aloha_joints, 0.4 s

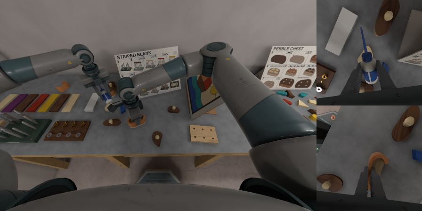R joints 91 -1 -103 108 -93 77 -6, 431 120 42, 0 0 -100, 91 41 0, 7. L joints 89 55 -91 107 -91 88 90, 580 326 98, -1 0 -100, 61 -79 0, 37. Torso joints 742. Base. Head 0 52. Camera 131 3 580, 62 0 -79, 0 -100 0
[1.548, 0.952, -1.587, 1.862, -1.592, 1.543, 1.569, 0.29, 1.594, -0.009, -1.800, 1.877, -1.624, 1.345, -0.105, 0.06, 0.742, 0.000, 0.000, 0.000, 0.000, 0.902]

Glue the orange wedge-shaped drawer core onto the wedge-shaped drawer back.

[1.549, 0.952, -1.587, 1.862, -1.592, 1.544, 1.568, 0.21, 1.593, -0.008, -1.801, 1.878, -1.624, 1.345, -0.106, 0.17, 0.741, 0.000, 0.000, 0.000, -0.001, 0.901]
